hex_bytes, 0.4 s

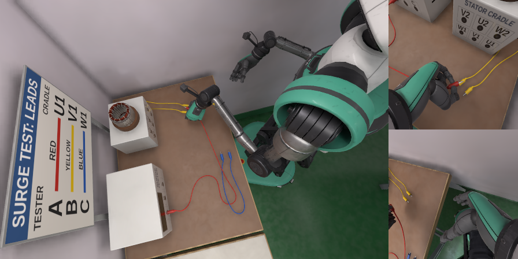R 148 808 569, -42 51 -75, -30 71 64, 96, tips 15 -12 123, 21 106 124, 4 106 125, -13 107 122, -28 104 102. L -97 829 421, -25 78 58, 41 -45 79, 1, tips 18 -34 106, 19 -55 109, 7 -45 63, -11 -43 56, -22 -42 51. Base. Camera 1751, -8 93 35, 100 9 0

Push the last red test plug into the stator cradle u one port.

800800800800800800000800800800800800800800800800800800800800800800BEE65EA50810B13275FE9800800800800800800800800800800800800800800800800800800
